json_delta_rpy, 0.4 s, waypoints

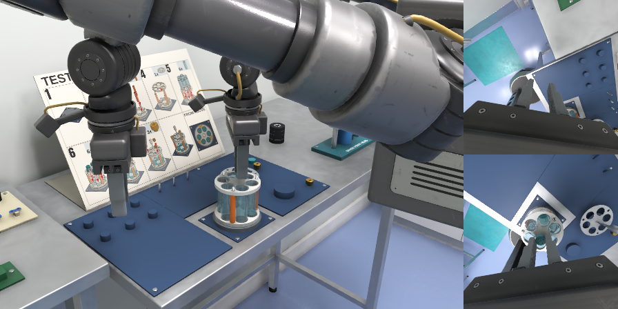R 412 58 99, 0 0 -100, 67 -74 0, 19. L 451 331 145, 0 0 -100, 67 -74 0, 29. Base. Camera -13 726 492, 51 -76 -42, -83 -56 1

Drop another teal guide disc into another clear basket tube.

{"right": {"position": {"x": -15.0, "y": 18.8, "z": -7.8}, "rotation": {"roll": 0.3, "pitch": 0.0, "yaw": 0.0}, "grip": 0.14}, "left": {"position": {"x": 0.0, "y": -0.7, "z": 0.2}}}
